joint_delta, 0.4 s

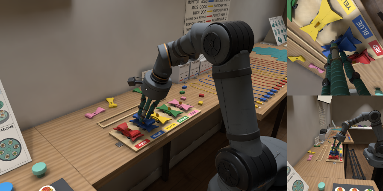R joints -84 99 16 103 -2 46 56, 514 67 924, 39 0 -92, -92 -1 -39, 26. Torso joints 632. Base. Camera -52 613 1383, 65 -63 -43, -69 -72 0

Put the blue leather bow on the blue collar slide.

R468530524495512477502495 T499 B500500500
